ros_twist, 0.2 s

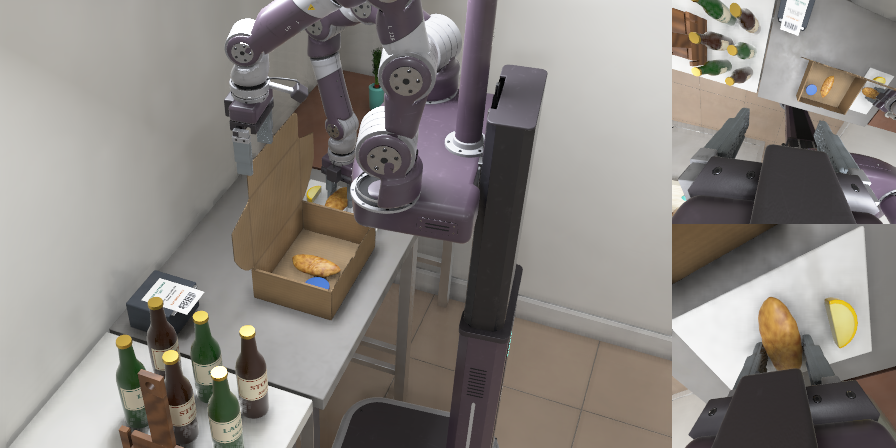R 279 -280 24, 0 0 -100, 95 -32 0, 52. L 301 222 498, 0 -1 -100, 0 -100 1, 94. Base. Camera -228 1487 1443, 22 -74 -63, -96 -28 0

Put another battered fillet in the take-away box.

right_twist: {linear: {x: 0.002, y: 0.000, z: 0.001}, angular: {x: 0.01, y: 0.01, z: -0.01}}
right_gripper: {position: 0.048}
left_twist: {linear: {x: 0.000, y: 0.000, z: 0.000}, angular: {x: 0.00, y: 0.00, z: 0.00}}
left_gripper: {position: 0.094}
cmd_vel: {linear: {x: 0.000, y: 0.000}, angular: {z: 0.00}}
